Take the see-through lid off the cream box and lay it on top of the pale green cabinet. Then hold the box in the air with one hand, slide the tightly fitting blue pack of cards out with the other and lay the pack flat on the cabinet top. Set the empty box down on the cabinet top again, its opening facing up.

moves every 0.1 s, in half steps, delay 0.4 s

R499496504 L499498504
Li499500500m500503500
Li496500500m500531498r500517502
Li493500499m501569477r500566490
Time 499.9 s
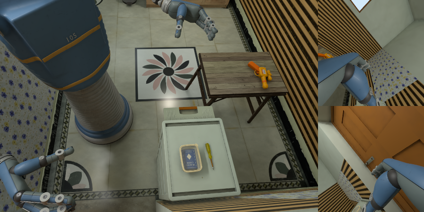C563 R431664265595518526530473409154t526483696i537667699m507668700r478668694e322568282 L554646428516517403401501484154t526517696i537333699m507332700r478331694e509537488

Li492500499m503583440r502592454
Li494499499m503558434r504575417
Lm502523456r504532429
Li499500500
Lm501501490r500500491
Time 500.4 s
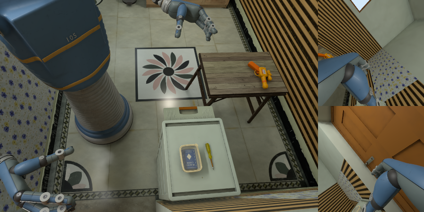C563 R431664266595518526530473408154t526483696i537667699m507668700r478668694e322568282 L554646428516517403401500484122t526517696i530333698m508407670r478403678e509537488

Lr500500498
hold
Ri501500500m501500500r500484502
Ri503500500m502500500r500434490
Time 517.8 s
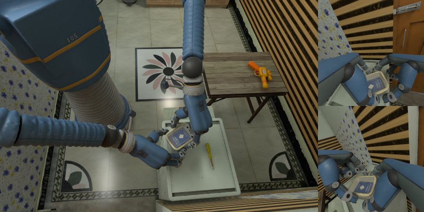C563 R528701306561564547561500421082t527520698i541629700m511627700r482564606e387586290 L538692312475595482442500582060t527484698i527370699m511427601r481431590e533600459

Rt501523497i499486499m500488497
Ri499487499m500488497r500500495
Rt501526496i499484498m500485496r500500495
Rm500485497r500501495
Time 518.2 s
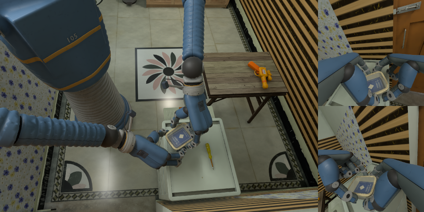C563 R528701306561564547561500421078t527522698i541627700m511625700r482565603e387586290 L537692312475595482442500582060t527484698i527370699m511427601r481431590e533600459

Rr500501496
Rr500501496
Rr500501496
hold
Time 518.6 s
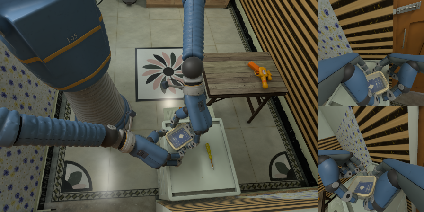C563 R528701306561564546561500420077t527522698i542626700m511624699r482565597e387586290 L537692312475595482442500582060t527484698i527370699m511427601r481431590e533600459

Rr500502497 L497494503497500497500
L497492505491500494500
L497490505488500491500
L496488507486500490500
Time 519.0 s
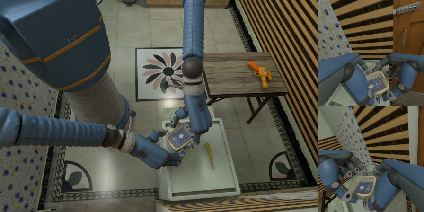C563 R528701306561564546561500420077t527522698i542626700m511624700r482566593e387586290 L537692312475595482442500582060t527484698i527370699m511427601r481431590e533600459

L495486505486500490500
Rt505527497r499501499 L495484505486500490500
L495480503488500491500
L497474503
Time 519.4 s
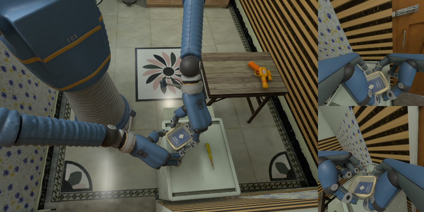C563 R528700306561564546561499420077t525522698i542625700m512624700r482568591e387586290 L537692313479595477442507581060t528484698i527371700m511427601r481431590e534599462

L497474503
R498494501500500500500 L498470501501500502500
L496478501
L496486501
